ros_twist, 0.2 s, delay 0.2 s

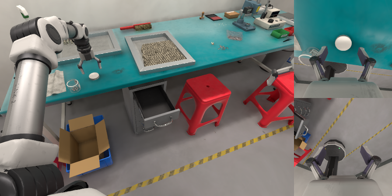R 679 -247 960, 0 0 -100, 0 -100 0, 96. L 615 616 803, 0 0 -100, 82 -58 0, 85. Camera 127 35 1327, 61 29 -74, 43 -90 0

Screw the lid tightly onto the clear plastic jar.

right_twist: {linear: {x: 0.000, y: 0.000, z: 0.000}, angular: {x: 0.00, y: 0.00, z: 0.00}}
right_gripper: {position: 0.096}
left_twist: {linear: {x: 0.004, y: 0.001, z: -0.069}, angular: {x: 0.00, y: 0.00, z: 0.00}}
left_gripper: {position: 0.072}
